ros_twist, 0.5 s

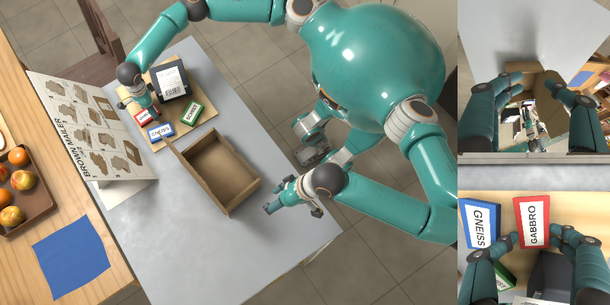R 636 -341 814, 0 0 -100, 5 -100 0, 48, tips 0 -33 146, 12 32 147, -12 32 147. L 501 188 991, 37 -29 -88, 92 23 31, 34, tips 0 26 145, 12 -25 146, -12 -25 146. Base. Camera 671 386 2018, -13 -34 -93, -83 55 -8

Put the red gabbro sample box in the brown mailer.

right_twist: {linear: {x: 0.000, y: 0.000, z: 0.065}, angular: {x: 0.00, y: 0.00, z: 0.00}}
right_gripper: {position: 0.031}
right_thumb: {thumb_x: 0.000, thumb_y: 0.013, thumb_z: -0.002}
right_index: {index_x: 0.000, index_y: -0.014, index_z: -0.001}
right_middle: {middle_x: 0.000, middle_y: -0.014, middle_z: -0.001}
left_twist: {linear: {x: 0.000, y: 0.000, z: 0.000}, angular: {x: 0.00, y: 0.00, z: 0.00}}
left_gripper: {position: 0.034}
left_thumb: {thumb_x: 0.000, thumb_y: 0.000, thumb_z: 0.000}
left_index: {index_x: 0.000, index_y: 0.000, index_z: 0.000}
left_middle: {middle_x: 0.000, middle_y: 0.000, middle_z: 0.000}
cmd_vel: {linear: {x: 0.000, y: 0.000}, angular: {z: 0.000}}
